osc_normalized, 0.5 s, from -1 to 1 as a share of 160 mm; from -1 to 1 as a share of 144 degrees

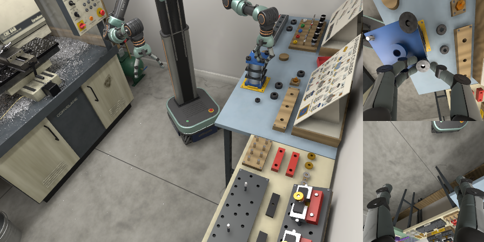R 438 -362 1097, 12 2 -99, 0 100 2, 126, tips 0 -75 146, 12 74 147, -12 74 147. L 654 205 1046, -1 0 -100, 96 28 -1, 25, tips 0 22 145, 12 -21 146, -12 -20 146. Base. Camera 1538 -546 1866, -65 18 -74, 41 90 -15

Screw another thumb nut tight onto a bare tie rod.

[0.000, 0.000, 0.000, 0.000, 0.000, 0.000, -1.00, 0.000, 0.000, 0.000, 0.000, 0.000, 0.000, 0.000, 0.000, 0.000, -0.011, 0.009, 0.000, 0.004, -0.002, 0.416, 0.60, 0.000, 0.000, 0.000, 0.000, 0.000, 0.000, 0.000, -0.010, 0.001, 0.000, 0.000, 0.000]
